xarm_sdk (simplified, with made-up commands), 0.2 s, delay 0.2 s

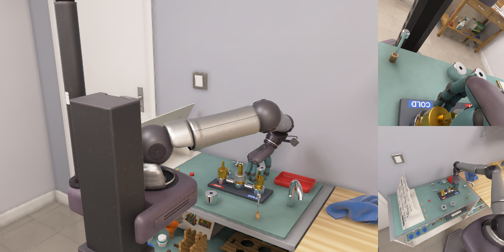R 561 -102 89, 0 0 -100, -87 49 0, 35, tips 14 21 124, 24 71 125, 6 71 125, -10 42 56, -22 42 51. Base. Camera -608 -609 724, 77 56 -32, 58 -81 -1
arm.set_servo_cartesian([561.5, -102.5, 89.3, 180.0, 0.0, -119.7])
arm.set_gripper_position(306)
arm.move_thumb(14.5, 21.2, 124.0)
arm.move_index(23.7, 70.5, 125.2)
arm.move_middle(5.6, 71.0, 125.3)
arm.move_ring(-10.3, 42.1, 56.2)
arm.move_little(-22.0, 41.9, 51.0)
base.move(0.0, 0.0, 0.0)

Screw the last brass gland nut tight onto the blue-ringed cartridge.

arm.set_servo_cartesian([562.3, -101.6, 88.6, 179.9, -0.1, -137.8])
arm.set_gripper_position(163)
arm.move_thumb(17.4, 54.5, 113.0)
arm.move_index(21.7, 53.5, 120.2)
arm.move_middle(5.6, 54.0, 118.3)
arm.move_ring(-10.5, 42.3, 56.1)
arm.move_little(-21.6, 41.9, 50.8)
